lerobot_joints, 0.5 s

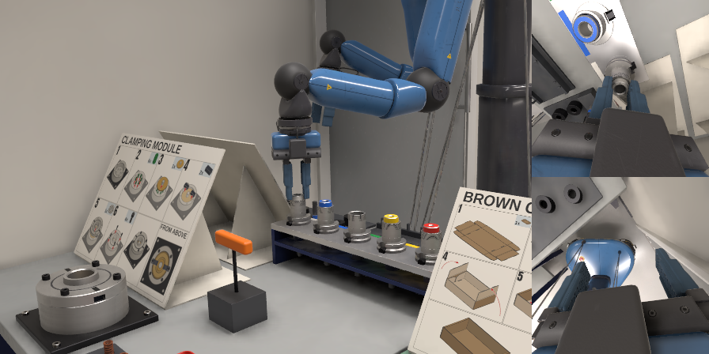R joints -8 -16 136 0 -109 -3, 347 -175 234, 18 3 -98, 20 -98 1, 94. L joints 21 10 94 0 -103 71, 468 363 152, 0 0 -100, 100 2 0, 23. Torso joints 784. Base. Camera 557 1497 427, -2 -98 -21, -100 3 -5
{"right_j1.pos": -8.4, "right_j2.pos": -16.2, "right_j3.pos": 135.6, "right_j4.pos": 0.2, "right_j5.pos": -108.9, "right_j6.pos": -3.3, "right_grip.pos": 100, "left_j1.pos": 20.8, "left_j2.pos": 9.5, "left_j3.pos": 94.0, "left_j4.pos": 0.0, "left_j5.pos": -103.4, "left_j6.pos": 70.5, "left_grip.pos": 25, "t1.pos": 784.5, "forward.pos": 0.0, "left.pos": 0.0, "turn_left.pos": 0.0}

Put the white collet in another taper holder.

{"right_j1.pos": -8.4, "right_j2.pos": -16.3, "right_j3.pos": 135.7, "right_j4.pos": 0.2, "right_j5.pos": -108.8, "right_j6.pos": -3.4, "right_grip.pos": 100, "left_j1.pos": 20.8, "left_j2.pos": 9.4, "left_j3.pos": 94.0, "left_j4.pos": -0.1, "left_j5.pos": -103.2, "left_j6.pos": 70.5, "left_grip.pos": 38, "t1.pos": 784.4, "forward.pos": 0.1, "left.pos": -0.1, "turn_left.pos": 0.0}
